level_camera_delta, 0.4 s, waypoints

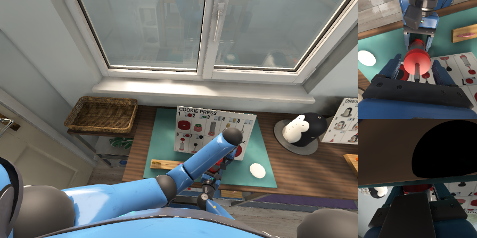R 203 852 273, 37 37 85, -91 0 40, 70. L 203 720 273, -1 100 0, -88 0 48, 79. Base. Camera 882, 0 81 58, 100 0 0

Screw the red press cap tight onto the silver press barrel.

R500499500500500500490 L500500500500391500500 B500500500
